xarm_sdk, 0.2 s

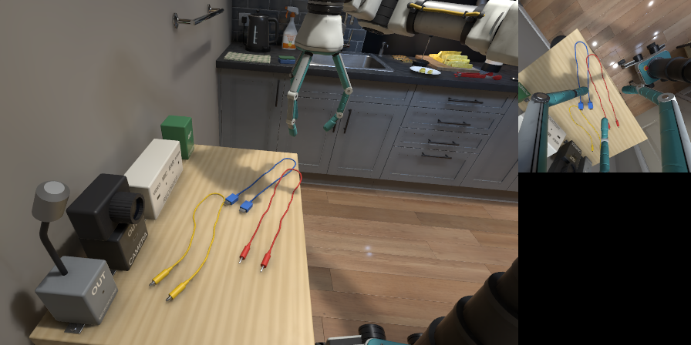R 448 -197 208, -1 -1 -100, -53 85 -1, 76, tips 0 -43 200, 39 23 200, -39 23 200. Camera 481 338 445, 9 -81 -58, -99 -15 6
arm.set_servo_cartesian([447.8, -197.2, 208.3, -179.6, -0.6, -148.3])
arm.set_gripper_position(370)
arm.move_thumb(0.0, -42.6, 199.8)
arm.move_index(39.3, 22.7, 199.8)
arm.move_middle(-39.3, 22.7, 199.8)

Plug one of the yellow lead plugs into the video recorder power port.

arm.set_servo_cartesian([481.5, -141.6, 187.1, -180.0, -0.3, -140.3])
arm.set_gripper_position(266)
arm.move_thumb(0.0, -30.6, 199.8)
arm.move_index(28.3, 16.7, 199.8)
arm.move_middle(-28.3, 16.7, 199.8)
